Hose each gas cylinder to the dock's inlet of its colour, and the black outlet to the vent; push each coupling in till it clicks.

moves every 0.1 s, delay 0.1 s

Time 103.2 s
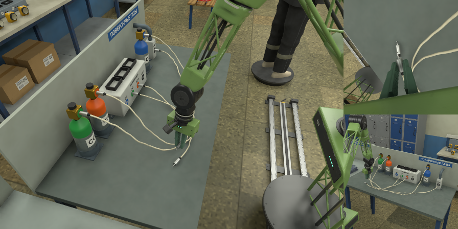C544 R506683395491598485415500553013e563518404

R478476531500519500500
R478477532500519500500
R478477532500518500500
R479477532500518500500
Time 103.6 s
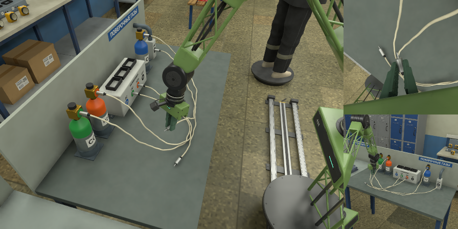C544 R495671411487598488436501577013e569513414

R479479531501519500500
R478480531501519500500
R478481531500518500500
R479482532500518501500
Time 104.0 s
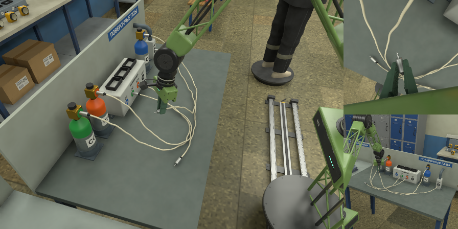C544 R487663422485599492456501590013e570512418

R479485532501519501500
R479488531501519500500
R479493531500518500500
R479495532500518500500
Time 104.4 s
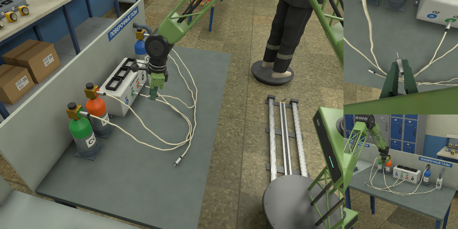C544 R477657436483599497483500599013e570513424

R479497532500519500500
R479500531500519500500
R479505531501518501500
R479511529501516500500
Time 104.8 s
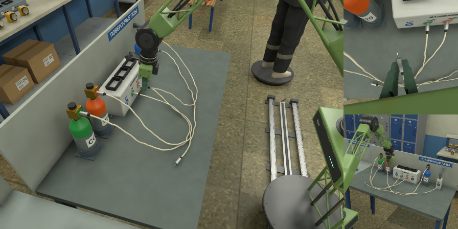C544 R468656450483599501511501599013e566518430

R482525521500511500500
R486538512500506500500
R490543505
R492543503
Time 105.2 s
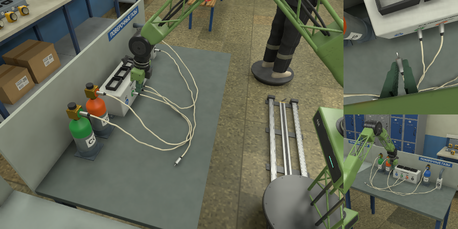C544 R461671458484599504525500597013e554531436

R493541502500500501500
R493539501
R495530501
R496521501
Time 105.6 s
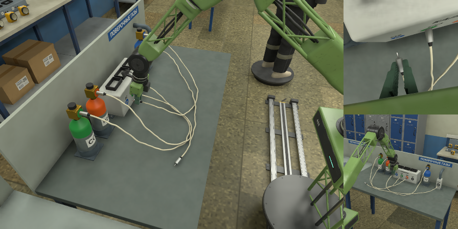C544 R458687459483599504525500597013e546541438

R499512501
R499507500
hold
hold
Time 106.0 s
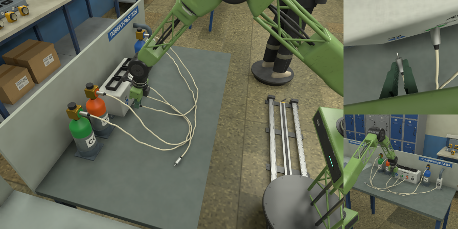C544 R457691459483598504525500597013e545544438

hold
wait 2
R494500505
R489500509
R487500509
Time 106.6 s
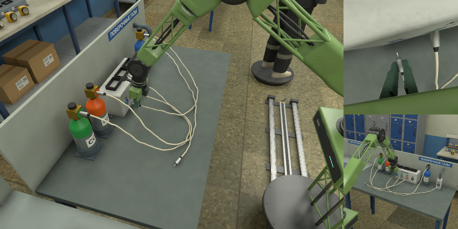C544 R455691461483599504525500597013e544545439

R488499506
R488499504
R490501503501500501500
R491500503501500502500
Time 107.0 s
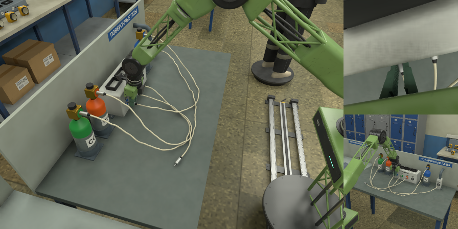C544 R450691462483599504525500597013e542548440

R491500503
R490500503500500502500
R491500502501500503500
R489500503
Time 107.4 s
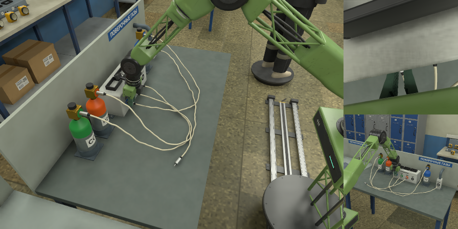C544 R449691463483598504525500597013e542549440

R488500503
R487500504
R486500504
hold
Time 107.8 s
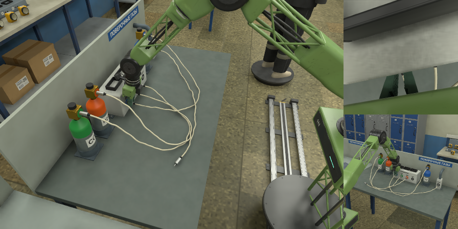C544 R448691463483598505525500597013e541550440

hold
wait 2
R495500501500500502500
R500499500500500500500
R501499500
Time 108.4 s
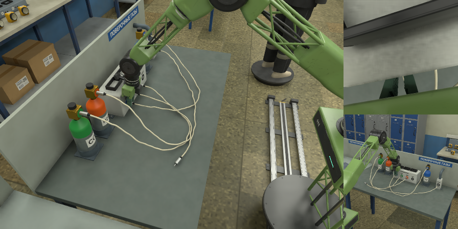C544 R448691463483598504525500597013e541550440

hold
hold
R501499500500500500512
hold
hold
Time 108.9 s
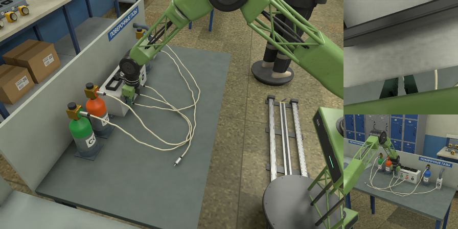C544 R448691463483598504525500597013e541550440

hold
R500501500
hold
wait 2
R501491500
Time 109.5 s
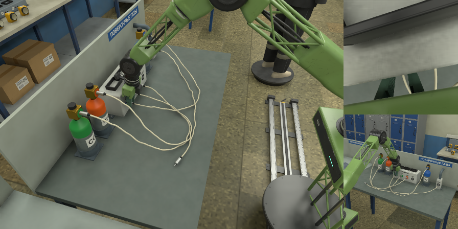C544 R448690463483598504525500597025e541549440

R501481500
R502466499
R503457499
R506449496500499500500
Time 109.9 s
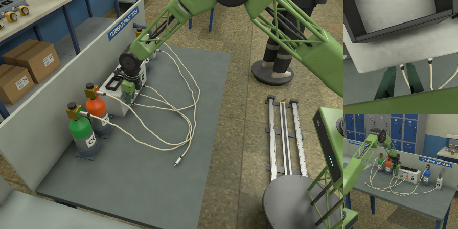C544 R449680463483598505525500597025e547542439

R508448493500497500500
R513451484500493500500
R518456476500489500500
R522462468500486500500
